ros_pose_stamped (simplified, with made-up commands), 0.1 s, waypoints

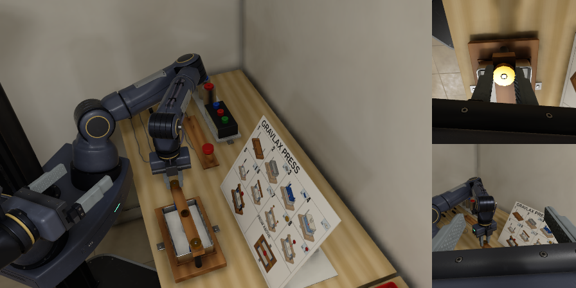R 357 -175 497, 14 99 -7, 97 -13 19, 110. L 337 154 133, 0 1 -100, 85 53 1, 27. Base. Camera 774 -526 993, -30 68 -67, 93 36 -5
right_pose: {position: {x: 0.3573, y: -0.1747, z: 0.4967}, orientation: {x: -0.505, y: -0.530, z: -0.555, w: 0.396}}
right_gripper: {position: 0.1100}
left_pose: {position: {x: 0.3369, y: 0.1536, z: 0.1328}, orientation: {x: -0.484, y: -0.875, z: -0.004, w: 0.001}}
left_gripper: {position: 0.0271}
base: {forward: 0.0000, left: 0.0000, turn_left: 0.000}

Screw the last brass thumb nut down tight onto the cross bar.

right_pose: {position: {x: 0.3572, y: -0.1741, z: 0.4969}, orientation: {x: -0.504, y: -0.530, z: -0.556, w: 0.395}}
left_pose: {position: {x: 0.3372, y: 0.1538, z: 0.1325}, orientation: {x: -0.299, y: -0.954, z: -0.003, w: 0.002}}
left_gripper: {position: 0.0381}
base: {forward: 0.0002, left: 0.0004, turn_left: -0.001}
